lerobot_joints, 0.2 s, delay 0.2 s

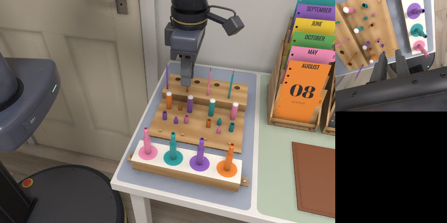R joints -4 37 84 0 58 14, 527 35 197, 0 0 -100, -16 -99 0, 19. Torso joints 545. Base. Camera 535 -436 537, -8 72 -69, 100 10 -2
{"j1.pos": -4.3, "j2.pos": 37.3, "j3.pos": 84.3, "j4.pos": -0.2, "j5.pos": 58.4, "j6.pos": 13.8, "grip.pos": 17, "t1.pos": 545.1, "forward.pos": 0.0, "left.pos": 0.0, "turn_left.pos": 0.0}

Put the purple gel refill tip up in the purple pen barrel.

{"j1.pos": -16.0, "j2.pos": 36.6, "j3.pos": 88.2, "j4.pos": 0.0, "j5.pos": 55.3, "j6.pos": 25.4, "grip.pos": 17, "t1.pos": 545.1, "forward.pos": -0.2, "left.pos": 0.0, "turn_left.pos": 0.0}
